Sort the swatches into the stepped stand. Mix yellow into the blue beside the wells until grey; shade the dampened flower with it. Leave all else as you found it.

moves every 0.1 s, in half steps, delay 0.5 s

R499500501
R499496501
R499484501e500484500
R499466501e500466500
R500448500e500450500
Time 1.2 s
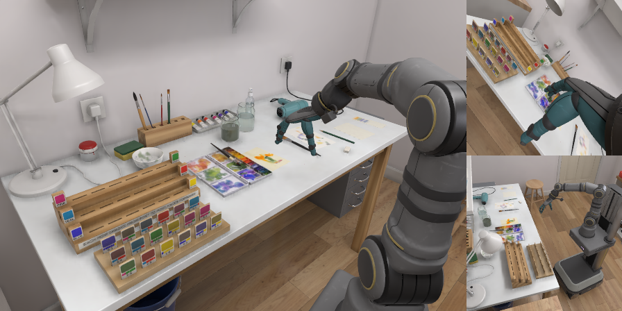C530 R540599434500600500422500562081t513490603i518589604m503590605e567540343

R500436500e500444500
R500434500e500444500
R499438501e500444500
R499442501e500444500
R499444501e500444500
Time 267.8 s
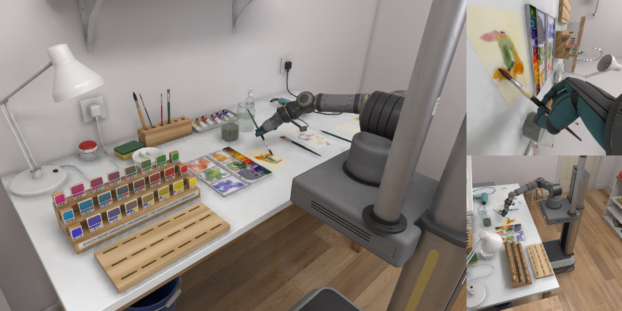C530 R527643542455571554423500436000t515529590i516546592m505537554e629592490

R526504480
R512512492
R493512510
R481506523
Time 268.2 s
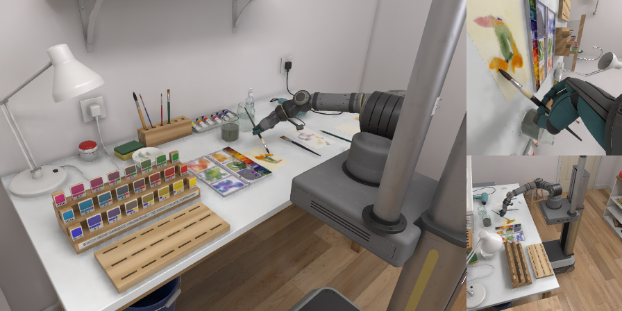C530 R525643545455571554424500436000t515529590i516546592m505537554e625592492

R481496523
R489486515
R507488498
R521494486
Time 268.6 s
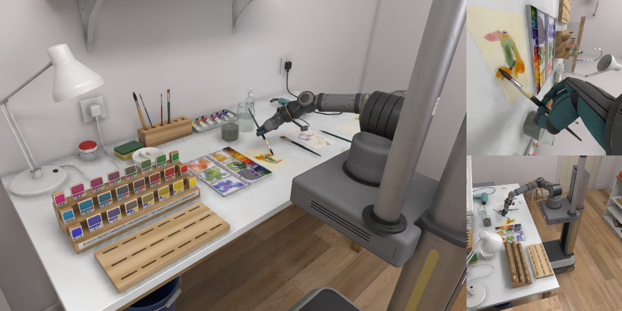C530 R528643543455571554423500436000t515529590i516546592m505537554e629592490

R521504486
R511512494
R500512503
R495506506
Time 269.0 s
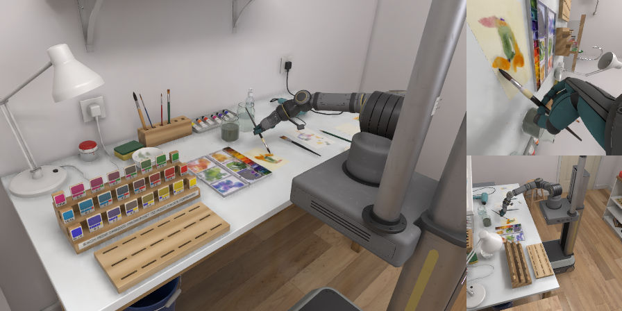C530 R526643546455571554424500436000t515529590i516546592m505537554e626592492

R493494507
R495486506
R496486504
hold
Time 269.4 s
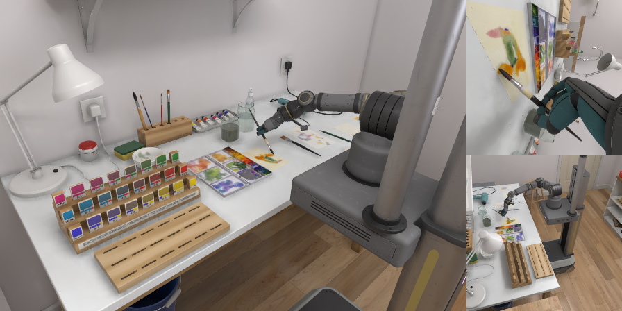C530 R528643544455571554423500436000t515529590i516546592m505537554e628592490

hold
hold
R490478493500502500500
R478460485497502497500
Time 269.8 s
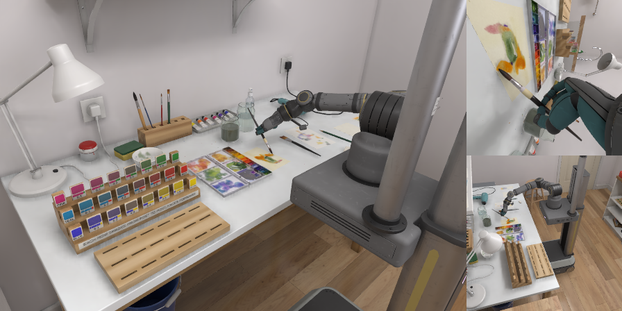C530 R528643545455571554423500436000t515529590i516546592m505537554e627592491

R469464480490504488500e481448521
R462484479479508478500e458442532
R454504474475510471500
R445516468473512467500
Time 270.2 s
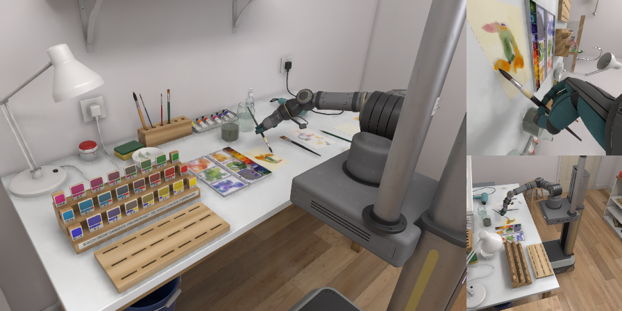C530 R527642546455571554423500436000t515529590i516546592m505537554e627591491

R438522465472512466500
R436524463472512466500
R433524463472512466500
R435524462472512466500
